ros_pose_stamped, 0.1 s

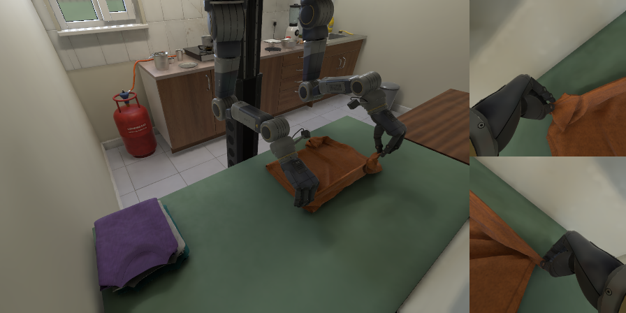R 492 -210 842, 21 -1 -98, 97 -7 21, 0, tips 17 38 125, 17 51 125, 5 44 124, -13 47 121, -27 49 109. L 532 114 912, 14 0 -99, -99 2 -14, 0, tips 16 -40 124, 24 -52 126, 3 -47 125, -13 -47 122, -28 -49 110. Base. Camera 733 -627 1354, -66 44 -61, 57 82 -2
right_pose: {position: {x: 0.4916, y: -0.2097, z: 0.8424}, orientation: {x: 0.729, y: 0.676, z: 0.073, w: 0.078}}
right_gripper: {position: 0.0000}
right_thumb: {thumb_x: 0.0174, thumb_y: 0.0382, thumb_z: 0.1246}
right_index: {index_x: 0.0169, index_y: 0.0510, index_z: 0.1255}
right_middle: {middle_x: 0.0046, middle_y: 0.0440, middle_z: 0.1244}
right_ring: {ring_x: -0.0127, ring_y: 0.0467, ring_z: 0.1215}
right_little: {little_x: -0.0272, little_y: 0.0489, little_z: 0.1091}
left_pose: {position: {x: 0.5324, y: 0.1143, z: 0.9115}, orientation: {x: -0.697, y: 0.713, z: -0.049, w: 0.048}}
left_gripper: {position: 0.0000}
left_thumb: {thumb_x: 0.0161, thumb_y: -0.0405, thumb_z: 0.1242}
left_index: {index_x: 0.0240, index_y: -0.0516, index_z: 0.1260}
left_middle: {middle_x: 0.0032, middle_y: -0.0466, middle_z: 0.1255}
left_ring: {ring_x: -0.0129, ring_y: -0.0473, ring_z: 0.1220}
left_little: {little_x: -0.0280, little_y: -0.0485, little_z: 0.1095}
base: {forward: 0.0000, left: 0.0000, turn_left: 0.000}

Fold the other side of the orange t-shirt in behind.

right_pose: {position: {x: 0.4933, y: -0.2076, z: 0.8462}, orientation: {x: 0.729, y: 0.676, z: 0.073, w: 0.077}}
right_gripper: {position: 0.0005}
right_thumb: {thumb_x: 0.0178, thumb_y: 0.0622, thumb_z: 0.1144}
right_index: {index_x: 0.0192, index_y: 0.0360, index_z: 0.1199}
right_middle: {middle_x: 0.0047, middle_y: 0.0398, middle_z: 0.1215}
right_ring: {ring_x: -0.0127, ring_y: 0.0475, ring_z: 0.1214}
right_little: {little_x: -0.0271, little_y: 0.0498, little_z: 0.1090}
left_pose: {position: {x: 0.5342, y: 0.1129, z: 0.9278}, orientation: {x: -0.698, y: 0.712, z: -0.050, w: 0.049}}
left_thumb: {thumb_x: 0.0174, thumb_y: -0.0622, thumb_z: 0.1148}
left_index: {index_x: 0.0199, index_y: -0.0383, index_z: 0.1200}
left_middle: {middle_x: 0.0048, middle_y: -0.0407, middle_z: 0.1221}
left_ring: {ring_x: -0.0129, ring_y: -0.0477, ring_z: 0.1220}
left_little: {little_x: -0.0279, little_y: -0.0494, little_z: 0.1095}
